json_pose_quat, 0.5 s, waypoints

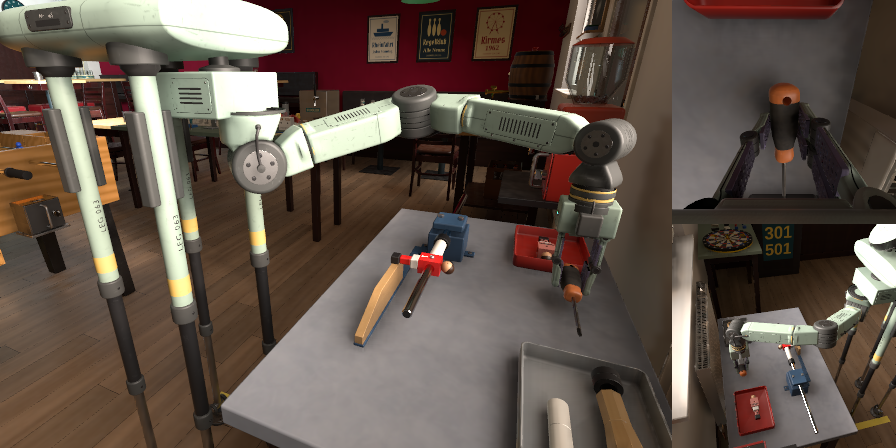R 836 86 831, 0 0 -100, 100 -1 0, 32. Base. Camera 700 -639 1177, -39 85 -36, 91 41 -1
{"arm": {"position": [0.836, 0.086, 0.831], "rotation": [0.001, 0.711, 0.703, 0.002], "gripper": 0.032}, "base": [0.000, 0.000, 0.000]}

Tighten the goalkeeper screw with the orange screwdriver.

{"arm": {"position": [0.814, 0.080, 0.900], "rotation": [0.002, 0.884, 0.468, -0.001], "gripper": 0.000}}
